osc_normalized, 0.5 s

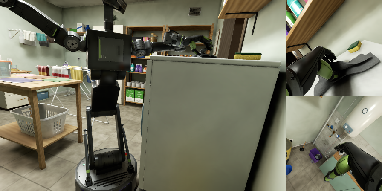R 335 -329 1435, 23 -7 -97, 91 -33 24, 96, tips 15 -12 123, 21 106 124, 4 106 125, -13 107 122, -28 104 102. L 449 446 1211, 43 56 -71, -43 -56 -71, 40, tips 15 -18 124, 21 -74 125, 4 -74 126, -13 -74 122, -28 -76 109. Camera 1027 -208 1135, -87 43 -24, 43 90 6

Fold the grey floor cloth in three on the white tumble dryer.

[0.000, 0.000, 0.000, 0.000, 0.000, 0.000, -1.00, 0.000, 0.000, 0.000, 0.000, 0.000, 0.000, 0.000, 0.000, 0.000, 0.000, 0.000, 0.000, 0.000, 0.000, 0.000, -0.080, -0.119, 0.064, 0.000, 0.000, 0.000, 0.41, 0.005, -0.079, -0.005, -0.006, 0.033, -0.006, -0.001, 0.024, -0.008, -0.003, 0.035, 0.000, 0.000, 0.038, 0.000]
